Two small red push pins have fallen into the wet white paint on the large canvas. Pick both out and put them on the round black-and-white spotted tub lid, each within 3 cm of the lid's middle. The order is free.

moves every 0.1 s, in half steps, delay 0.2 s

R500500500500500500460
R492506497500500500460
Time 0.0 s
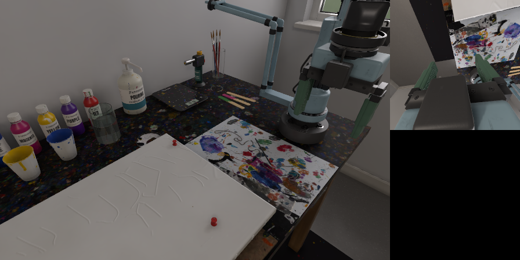C536 R559559344500600500431500573094

R477516492500500500460
R459532486500498500500
R442544479500496500460
R429552474500494500463
R419560471500494500500
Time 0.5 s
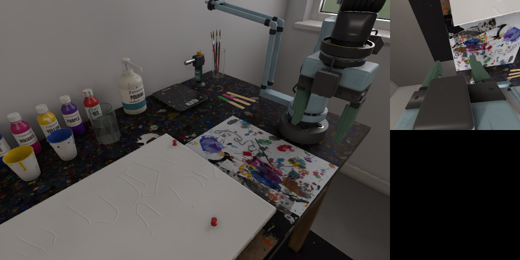C536 R554564342500600500431500572062

R411566468500494500500
R409568466500494502500
R409568466500494502500
R409566468500494502500
R409568468498494500500
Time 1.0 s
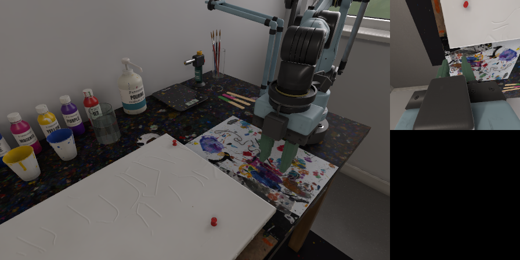C536 R534579335500600500427500569032

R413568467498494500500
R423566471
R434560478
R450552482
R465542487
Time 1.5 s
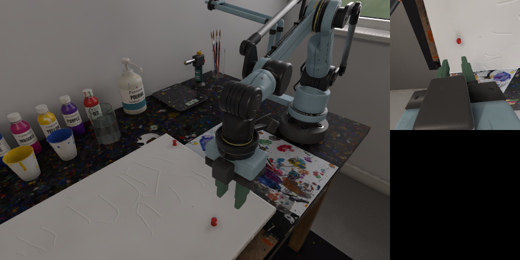C536 R513595327501600500424500565032

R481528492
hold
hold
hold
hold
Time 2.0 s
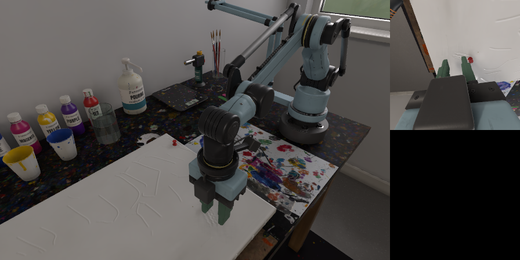C536 R507602325500600500424500565032

R492500519500498500500
R483498538
R475498554
R475498556
R478498550
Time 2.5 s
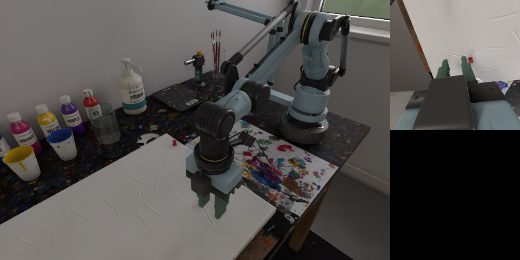C536 R505602328500600500424500565032

R483498538
R492500521
R497500508502500502500
hold
hold
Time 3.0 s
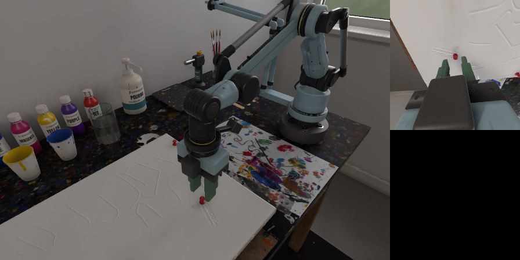C536 R501602338500600500424500565032

hold
R498510500
R498522500500500498500
R498530502
R498530500
